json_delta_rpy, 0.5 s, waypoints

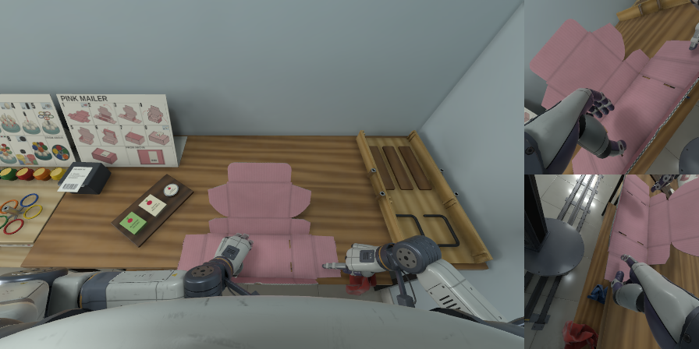R 253 -295 823, -8 -26 -96, 30 91 -28, 0, tips 26 83 87, 27 144 96, 6 40 64, -10 37 59, -21 38 54. L 281 58 876, 5 -1 -100, -93 37 -5, 59, tips 15 -10 124, 21 -84 125, 4 -84 125, -12 -83 122, -27 -86 110. Base. Head 0 54. Camera 123 0 1525, 58 0 -81, 0 -100 0

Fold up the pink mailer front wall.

{"right": {"position": {"x": 99.0, "y": -1.1, "z": 0.2}, "rotation": {"roll": -1.9, "pitch": 0.7, "yaw": 8.3}, "thumb": {"thumb_x": 0.8, "thumb_y": -0.2, "thumb_z": 0.1}, "index": {"index_x": -0.2, "index_y": 0.2, "index_z": -0.1}, "middle": {"middle_x": 0.0, "middle_y": -0.2, "middle_z": 0.7}, "ring": {"ring_x": -0.5, "ring_y": 0.7, "ring_z": -0.4}, "little": {"little_x": -0.3, "little_y": 0.2, "little_z": -0.3}}, "left": {"position": {"x": -36.4, "y": 0.4, "z": 0.5}, "rotation": {"roll": -1.1, "pitch": -1.1, "yaw": 18.4}, "thumb": {"thumb_x": 0.1, "thumb_y": -0.1, "thumb_z": 0.0}, "index": {"index_x": 0.0, "index_y": 0.2, "index_z": 0.0}, "middle": {"middle_x": 0.0, "middle_y": -0.5, "middle_z": 0.2}, "ring": {"ring_x": 0.0, "ring_y": -0.2, "ring_z": 0.0}}, "head": {"pan": -0.2, "tilt": 0.0}}
